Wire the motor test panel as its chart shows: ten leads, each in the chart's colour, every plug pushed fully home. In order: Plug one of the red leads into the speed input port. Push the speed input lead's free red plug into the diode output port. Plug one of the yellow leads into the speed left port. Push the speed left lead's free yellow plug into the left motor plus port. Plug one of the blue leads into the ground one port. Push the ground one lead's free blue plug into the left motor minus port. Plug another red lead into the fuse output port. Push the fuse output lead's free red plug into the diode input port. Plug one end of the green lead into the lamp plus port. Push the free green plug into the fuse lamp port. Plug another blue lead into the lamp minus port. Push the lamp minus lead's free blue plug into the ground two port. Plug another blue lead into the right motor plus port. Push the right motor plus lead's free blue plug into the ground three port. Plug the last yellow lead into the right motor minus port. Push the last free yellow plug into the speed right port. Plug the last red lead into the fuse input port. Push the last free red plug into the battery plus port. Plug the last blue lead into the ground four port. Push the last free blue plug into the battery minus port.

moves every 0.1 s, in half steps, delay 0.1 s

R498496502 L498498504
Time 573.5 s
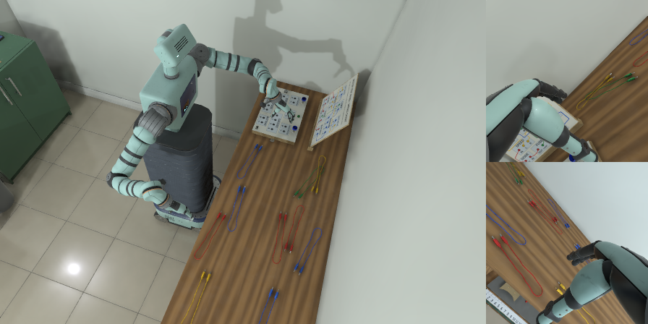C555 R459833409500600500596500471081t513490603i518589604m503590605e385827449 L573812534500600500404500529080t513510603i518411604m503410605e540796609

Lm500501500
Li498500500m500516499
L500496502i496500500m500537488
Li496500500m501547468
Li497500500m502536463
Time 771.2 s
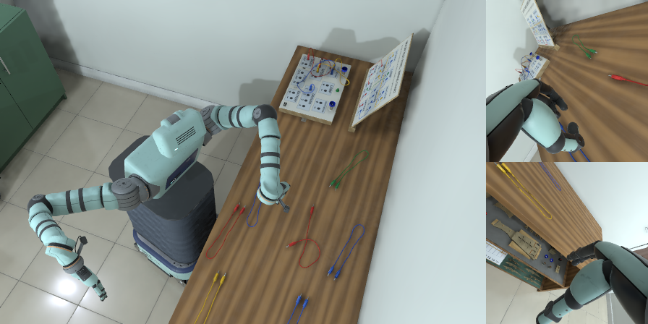C555 R370859373490599489579501438081t513490603i518589604m503590605e313843443 L534869464498600502448501415013t514479590i514442591m505463562e518803513

L442506499493452484500
L442508499495450484500
L442510497497450482500
L444512497499450482500
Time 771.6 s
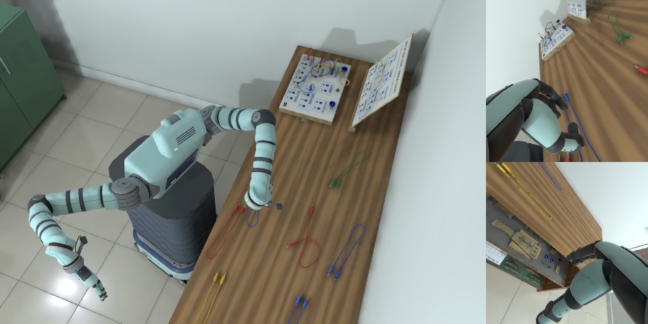C555 R370859373490599489579501438081t513490603i518589604m503590605e313843443 L521871463512599498483500401013t514479590i514442591m505463562e517806509

L446516497501452482500
L448518497501452482500
L450520499503450482500
L452522499507450482500e502548468
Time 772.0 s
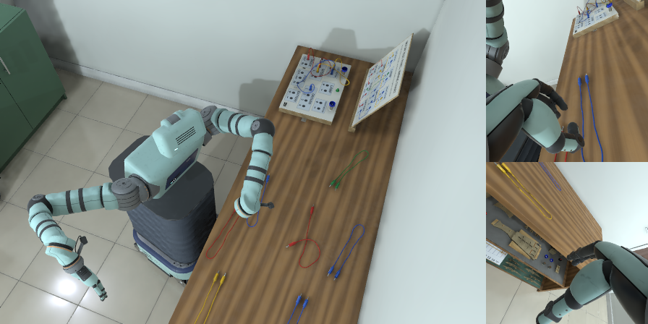C555 R370859373490599489579501438081t513490603i518589604m503590605e313843443 L509875462526596506521500402013t514479590i514442591m505463562e516812502

L454524497509452482500
L456528498509452484500
L460532500509450484500
L464538502513450485500
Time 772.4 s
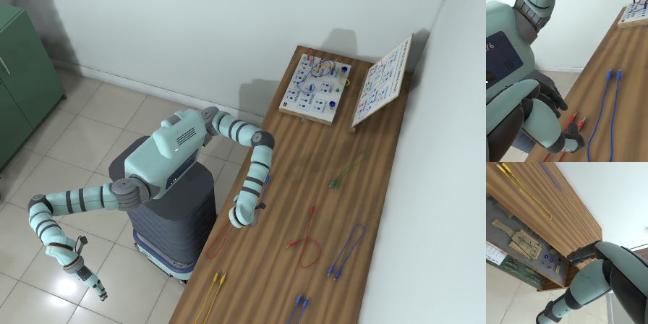C555 R370859372490599489579501438081t513490603i518589604m503590605e313843443 L499880461534591523556500417013t514479590i514442591m505463562e516822496

L470544502513452487500
L478546503513458491500
L484546505510466493500
L492542508506480494500
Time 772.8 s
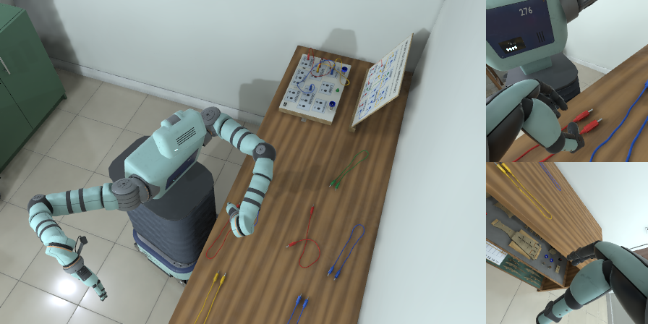C555 R370859373490599489579501438081t513490603i518589604m503590605e313843443 L492890462531584545582501442013t514479590i514442591m505463562e518836493

L498532508
L498516506
hold
hold
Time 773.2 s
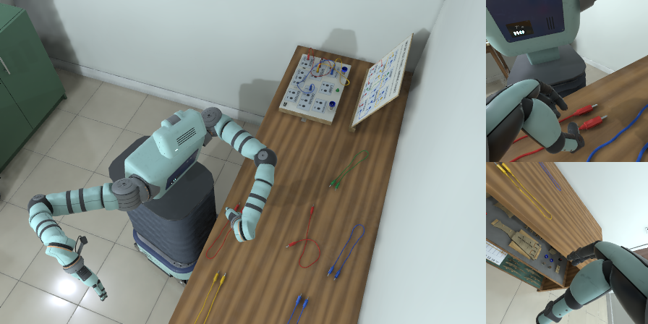C555 R370859373490599489579501438081t513490603i518589604m503590605e313843443 L491898463529582550586500450013t514479590i514442591m505463562e519843493

hold
L502520506498498500500
L506540508498496500500
L507536510
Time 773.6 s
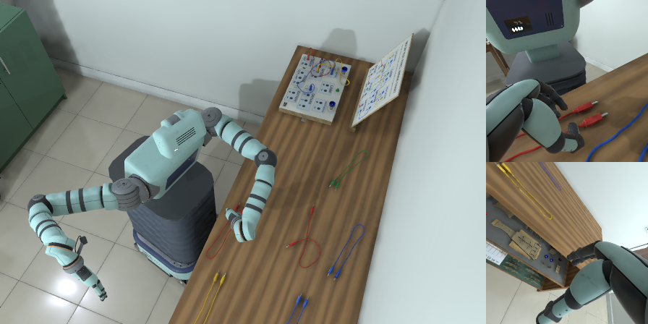C555 R370859373490599489579501438081t513490603i518589604m503590605e313843443 L491901463529582550587500450013t514479590i514442591m505463562e520845493

L505524514
L509510523
L514500529
L516498533
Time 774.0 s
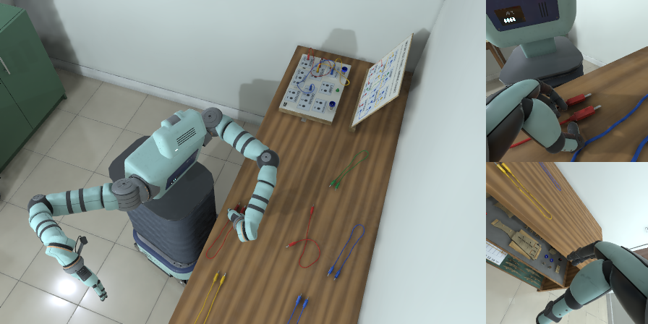C555 R370859372490599489579501438081t513490603i518589604m503590605e313843443 L494906466528582550587500451013t514479590i514442591m505463562e522849495

L514500531e519508523
L507504516
L500508504
L498504500
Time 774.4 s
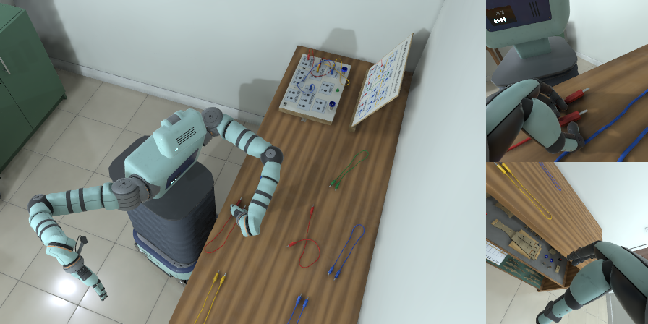C555 R370859373490599489579501438081t513490603i518589604m503590605e313843443 L496907471528582550587500451013t514479590i514442591m505463562e526850500

hold
hold
Li500499501
Lt499498500i500502501
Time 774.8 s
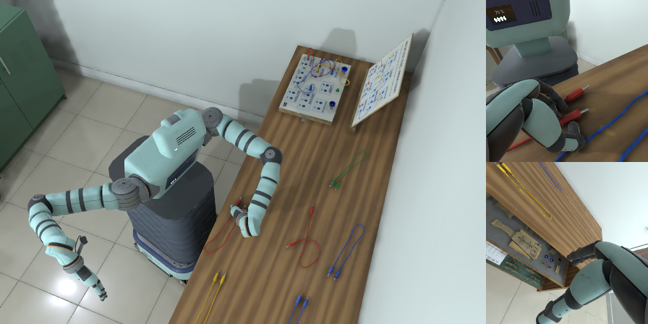C555 R370859373490599489579501438081t513490603i518589604m503590605e313843443 L496907471528582550587500451013t515479590i514443591m505463562e526850500

Lt500496500i501504500
Lt500496500i500505500
Lt500496500i500505500
Li500505500
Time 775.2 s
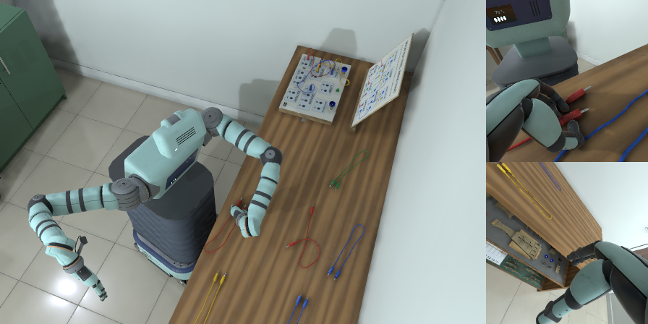C555 R370859373490599489579501438081t513490603i518589604m503590605e313843443 L496907471528582550587500451009t515477590i515446591m505463562e526850500

Lt499497500i500505500
Lt499497500i500505500
Lt499497500i500505500
Lt499497500i500505500
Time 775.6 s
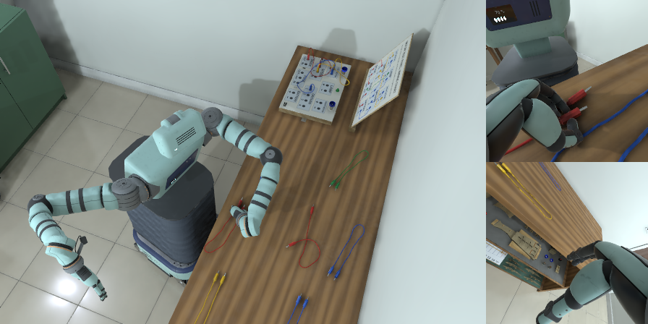C555 R370859373490599489579501438081t513490603i518589604m503590605e313843443 L496907471528582550587500451004t515474591i515451592m505463562e526850500

Lt500497498i501504498
Lt501487493i503512492m500500498
Lt502479487i504519486m500500497
Lt503478486i505520485
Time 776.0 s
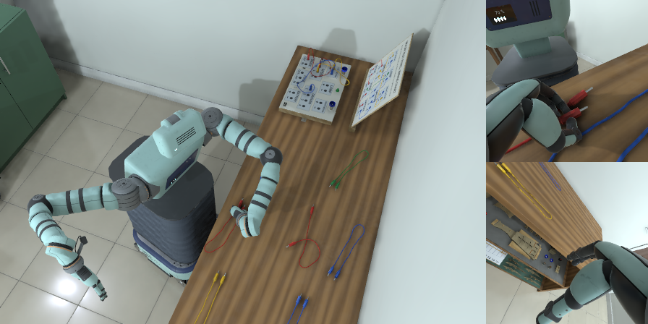C555 R370859373490599489579501438081t513490603i518589604m503590605e313843443 L496907471528582550587500451001t515472590i516453591m505463561e526851500

Lm500500497
Lt503479487
Li505520485m500500497
Lt503479486
L500496504500500500500
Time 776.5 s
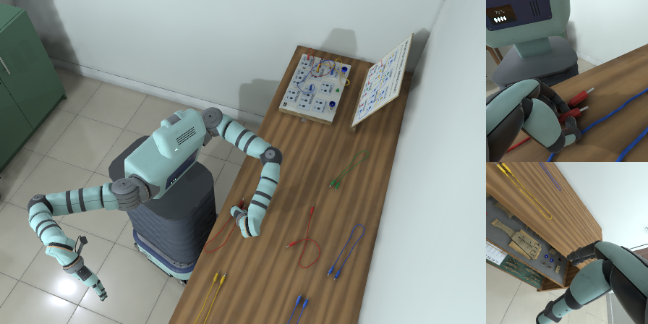C555 R370859373490599489579501438081t513490603i518589604m503590605e313843443 L496907471528582550587500451000t515471590i516453591m505463557e526851500

L502480504t503478486i505521484m500500498
L508456506
L523428511498496502500t502482489i504519487m500500498
L541410516494492504500t501486492i503515490m500500498
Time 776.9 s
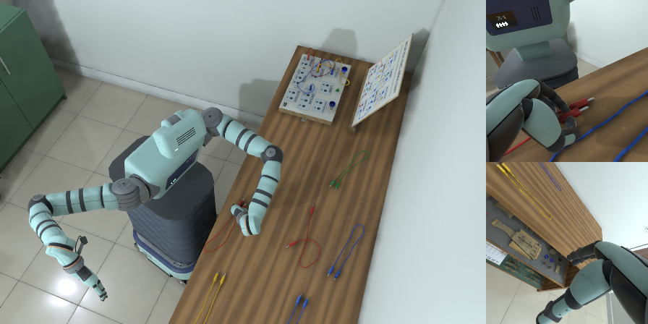C555 R370859372490599489579501438081t513490603i518589604m503590605e313843443 L497903471528582550587500451000t515471590i515453592m505463555e526847501

L563412525486480507500t502487494i503514492m500500498
L580420532479470509500t502485492i503516490m500499498
L594432537475464511500t503483490i504517488
L602442540473462509500t503480488i505519486
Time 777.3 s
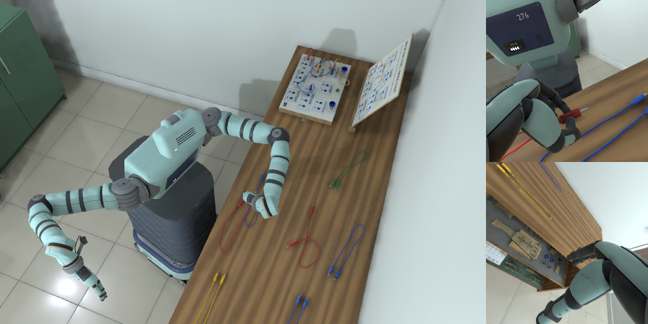C555 R370859373490599489579501438081t513490603i518589604m503590605e313843443 L510884476517588544593500464001t515471590i515453592m505463553e534835516

L606454542472462504500t503478486i505520484
L606462542470462502500t503478485i505521483
L606468544470462500500
L608474544470460498500
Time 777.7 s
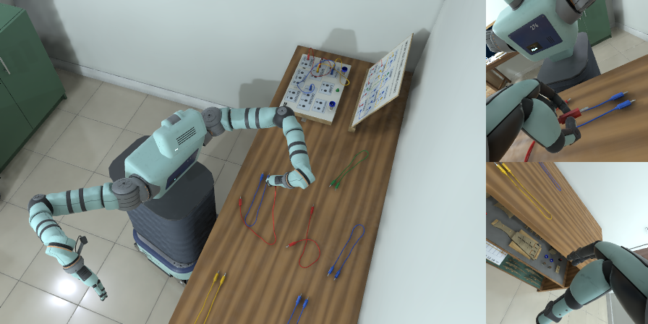C555 R370859373490599489579501438081t513490603i518589604m503590605e313843443 L533874484501597525600500494001t514471590i515453592m505462552e539831539

L608480544470460496500
L602484542472464494500
L580488534478472495500
L555492523486480495500
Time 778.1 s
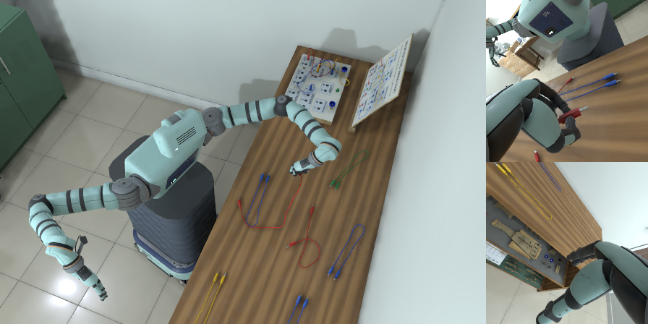C555 R370859373490599489579501438081t513490603i518589604m503590605e313843443 L557870492499600502597501524001t514471590i516453592m505462552e539832553

L527496512494490496500
Lt503480487i505520485
L498498502500500498500t503483490i504517488
Lt502488494i503513492m500499499
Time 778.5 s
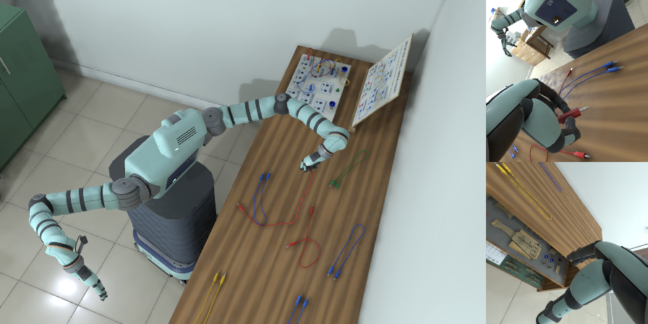C555 R370859373490599489579501438081t513490603i518589604m503590605e313843443 L565869495501600495594501533001t514471590i516453592m505462552e539832555

Lt501490495i502511494
Lm500500501
Lt501489494i502511493m500501501
hold
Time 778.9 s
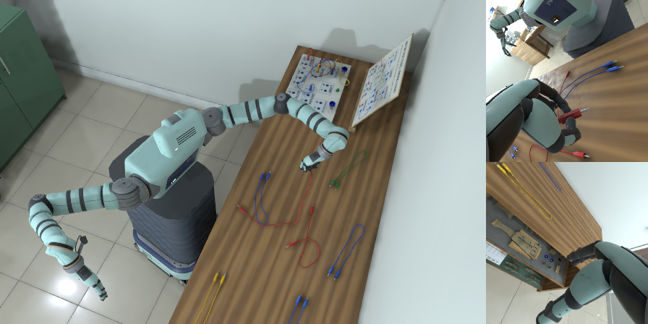C555 R370859373490599489579501438081t513490603i518589604m503590605e313843443 L565869495502600495594500533002t514472590i517453592m505461551e539832556

B499501503
B497503512
B493506525
B490509538
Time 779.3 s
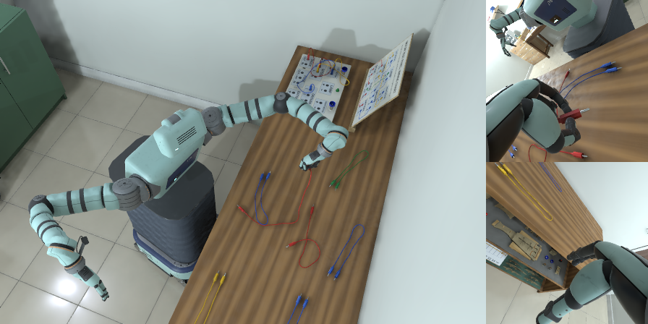C555 R372859372490599489580501439081t513490603i518589604m503590605e314843442 L565869498502600496594500534001t514472590i517453592m505462552e538832559

B487512549
B484514558
B481515565
B480516570
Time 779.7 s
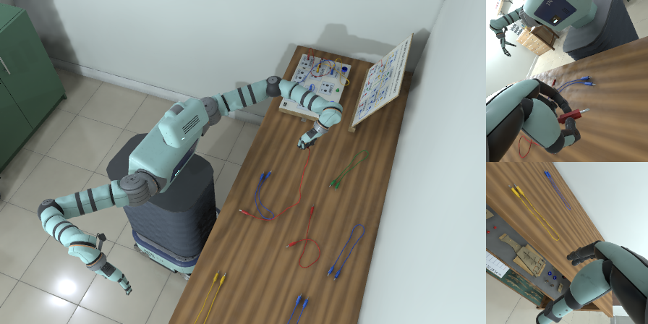C555 R393859377492599488588501452081t513490603i518589604m503590605e325843437 L565869530502600496588500548001t514472590i517453592m505462552e529832585

Lt503489494 B480517573
B480517573
B480516570
B482515564
